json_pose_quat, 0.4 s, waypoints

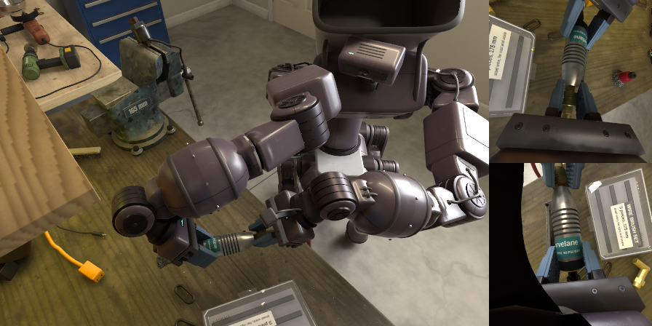R 799 -380 105, -5 60 -80, 92 34 20, 38. L 762 -271 114, 11 -74 -66, -92 -33 21, 22. Camera 1115 -233 711, -67 -11 -73, -10 99 -6
{"right": {"position": [0.799, -0.380, 0.105], "rotation": [0.194, -0.518, -0.794, -0.251], "gripper": 0.038}, "left": {"position": [0.762, -0.271, 0.114], "rotation": [0.311, 0.768, -0.488, 0.272], "gripper": 0.022}}

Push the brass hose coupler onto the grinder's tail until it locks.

{"right": {"position": [0.798, -0.379, 0.107], "rotation": [0.197, -0.516, -0.794, -0.253], "gripper": 0.028}, "left": {"position": [0.768, -0.289, 0.115], "rotation": [0.309, 0.771, -0.486, 0.272], "gripper": 0.001}}
